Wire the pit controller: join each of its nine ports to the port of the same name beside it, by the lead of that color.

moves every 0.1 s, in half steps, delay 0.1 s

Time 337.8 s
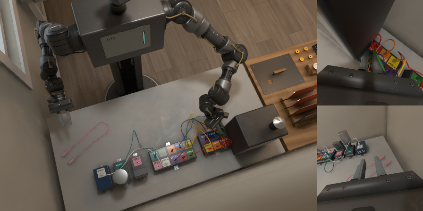C571 R390829338529534411405500469026e358801462 L595846337549572451429500429011e605791425

L506506560512526508500
L505534554512528510500
L503554542512526510500
L502562524509520507500
L502562510505514503500
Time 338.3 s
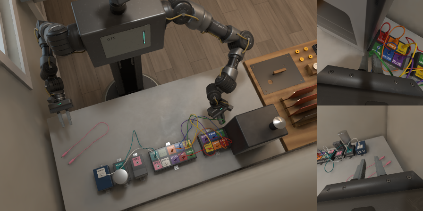C571 R390829338529534411405500469026e358801462 L596851348534579449417500444011e611785437

L500552502
L500536500
L500518500500500500500
L496508499
L481502495500502500500
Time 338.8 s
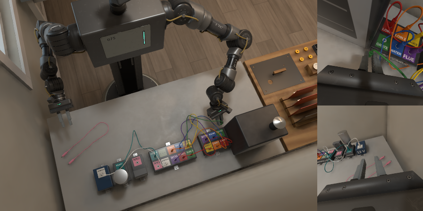C571 R390829338529534411405500469026e358801462 L596862349530581449414500450011e610788441

L466500490500504500500
L451498486500506500500
L444498483
L442500481e483522468
L442500483
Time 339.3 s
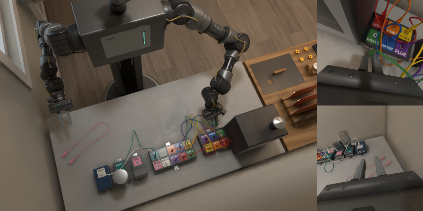C571 R390829338529534411405500469026e358801462 L586862347528581448412500452011e606793436

L443500485
L447500489
L456500491500502500500
L469498495
L486498500
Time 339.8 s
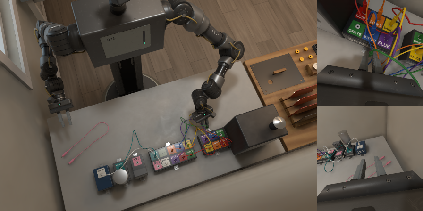C571 R390829338529534411405500469026e358801462 L574862344528581448412500453011e602798430

L500494502
L519478505498498500500
L536460508496494499500
L549440504493488495500e519476507
L556434497491484493500
